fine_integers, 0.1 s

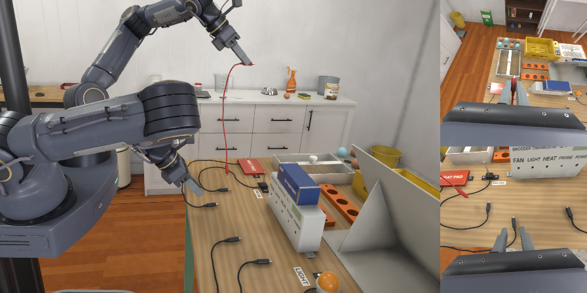R 416 43 65, 63 15 -76, 22 -98 0, 26. L 548 235 422, 69 10 -72, 14 -99 0, 11. Base. Camera 429 -759 524, 5 93 -37, 100 -3 6
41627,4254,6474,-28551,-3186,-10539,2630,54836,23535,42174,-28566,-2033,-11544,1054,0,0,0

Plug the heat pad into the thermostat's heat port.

43524,4622,4625,-28434,-3559,-10508,2630,54865,23511,42163,-28574,-2040,-11534,47,10,-20,-1
